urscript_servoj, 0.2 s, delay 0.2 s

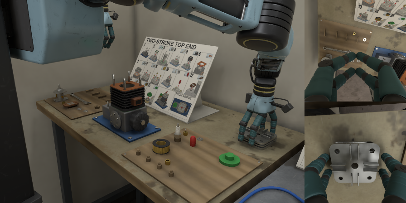R joints 67 44 -94 59 -94 64 31, 541 -350 19, 0 0 -100, -97 25 0, 104, tips 19 -60 131, 19 60 131, -19 60 131, -19 -60 131. L joints 100 58 -102 97 -85 86 -52, 497 292 244, 0 0 -100, 0 -100 0, 0, tips 18 9 130, 19 -6 129, -19 -7 129, -19 8 129. Torso joints 842. Base. Camera -278 -561 412, 74 57 -34, 61 -79 0
servoj([1.1640, 0.7610, -1.6413, 1.0304, -1.6479, 1.1139, 0.5469]) # right
rq_move(18) # right
set_thumb([0.019, -0.060, 0.131]) # right
set_index([0.019, 0.060, 0.131]) # right
set_middle([-0.019, 0.060, 0.131]) # right
set_ring([-0.019, -0.060, 0.131]) # right
servoj([1.7449, 1.0194, -1.7850, 1.6901, -1.4912, 1.4939, -0.9106]) # left
rq_move(255) # left
set_thumb([0.018, 0.009, 0.130]) # left
set_index([0.019, -0.006, 0.129]) # left
set_middle([-0.019, -0.007, 0.129]) # left
set_ring([-0.019, 0.008, 0.129]) # left
set_torso([0.842])
set_base([0.000, 0.000, 0.0000])

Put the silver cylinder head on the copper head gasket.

servoj([1.1513, 0.7485, -1.6420, 1.0099, -1.6490, 1.0990, 0.5409]) # right
set_thumb([0.019, 0.006, 0.129]) # left
set_index([0.019, -0.003, 0.127]) # left
set_middle([-0.019, -0.003, 0.127]) # left
set_ring([-0.019, 0.004, 0.127]) # left
set_base([0.000, 0.000, -0.0001])
